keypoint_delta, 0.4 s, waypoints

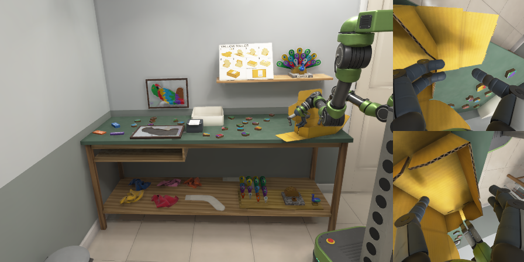R 858 623 1832, -35 89 -28, 3 -29 -96, 114, tips 0 -66 146, 12 64 147, -12 65 147. L 643 632 1804, -31 94 11, -93 -28 -25, 44, tips 0 32 130, 12 -31 131, -12 -29 130. Base. Camera 703, -1 33 94, 100 4 0

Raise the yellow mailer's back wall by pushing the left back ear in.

R529452516499491458469489527t500516499i500483500m500483500 L501507500493497495501501497t500501500i500495503m500494502 B500500500
